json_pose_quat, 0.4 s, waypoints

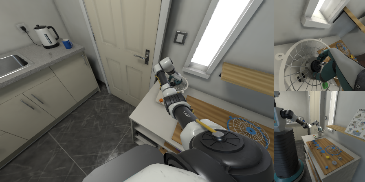R 473 -580 137, 0 0 -100, -47 -88 0, 46, tips 15 16 125, 24 78 126, 7 77 125, -10 40 65, -22 39 58. Base. Head -26 47. Camera 73 -40 705, 60 -30 -74, -44 -90 1
{"arm": {"position": [0.473, -0.580, 0.137], "rotation": [0.001, -0.970, 0.243, 0.001], "gripper": 0.046, "thumb": [0.015, 0.016, 0.125], "index": [0.024, 0.078, 0.126], "middle": [0.007, 0.077, 0.125], "ring": [-0.010, 0.040, 0.065], "little": [-0.022, 0.039, 0.058]}, "base": [0.000, 0.000, 0.000], "head": [-0.455, 0.822]}

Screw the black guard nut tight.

{"arm": {"position": [0.472, -0.579, 0.137], "rotation": [0.002, -0.986, -0.166, 0.003], "little": [-0.021, 0.039, 0.059]}}
